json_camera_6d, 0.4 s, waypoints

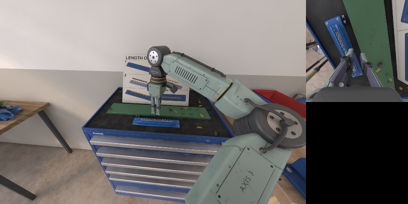R 21 38 510, -1 85 53, 42 -48 77, 18. Base. Head 1 32. Camera 361, 0 -84 -54
{"arm": {"position": [0.021, 0.038, 0.510], "rotation": [-0.906, -0.233, 0.352, 0.422, -0.481, 0.768], "gripper": 0.018}, "base": [0.000, 0.000, 0.000], "head": [0.019, 0.565]}

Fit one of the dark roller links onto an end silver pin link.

{"arm": {"position": [0.085, 0.018, 0.550], "rotation": [-0.595, -0.425, 0.682, 0.804, -0.318, 0.503], "gripper": 0.018}, "base": [0.000, 0.000, 0.000], "head": [0.019, 0.565]}
